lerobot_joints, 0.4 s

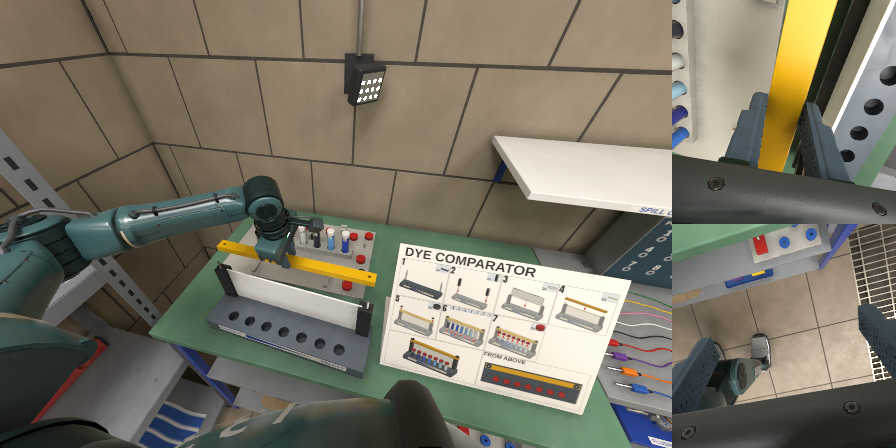R joints -66 48 20 135 -149 52 -152, 201 -368 864, 33 1 -94, -2 -100 -1, 110. L joints 64 54 -73 111 64 -84 -36, 468 237 995, 23 0 -97, -97 2 -23, 27. Torso joints 501. Base. Head 15 40. Camera 112 22 1438, 74 20 -64, 26 -97 0
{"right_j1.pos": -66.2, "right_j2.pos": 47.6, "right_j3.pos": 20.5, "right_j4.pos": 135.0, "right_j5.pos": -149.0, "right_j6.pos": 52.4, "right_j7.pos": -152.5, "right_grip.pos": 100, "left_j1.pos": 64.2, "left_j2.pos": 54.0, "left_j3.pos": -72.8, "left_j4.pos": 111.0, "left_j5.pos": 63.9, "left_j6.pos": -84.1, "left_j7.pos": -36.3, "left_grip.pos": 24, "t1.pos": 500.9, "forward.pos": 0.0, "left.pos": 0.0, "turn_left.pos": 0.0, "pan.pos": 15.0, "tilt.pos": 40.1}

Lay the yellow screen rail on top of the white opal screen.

{"right_j1.pos": -66.2, "right_j2.pos": 47.6, "right_j3.pos": 20.5, "right_j4.pos": 135.0, "right_j5.pos": -149.1, "right_j6.pos": 52.4, "right_j7.pos": -152.5, "right_grip.pos": 100, "left_j1.pos": 63.3, "left_j2.pos": 56.9, "left_j3.pos": -72.1, "left_j4.pos": 121.7, "left_j5.pos": 64.6, "left_j6.pos": -87.5, "left_j7.pos": -29.7, "left_grip.pos": 0, "t1.pos": 501.0, "forward.pos": 0.0, "left.pos": 0.0, "turn_left.pos": 0.0, "pan.pos": 15.0, "tilt.pos": 40.2}
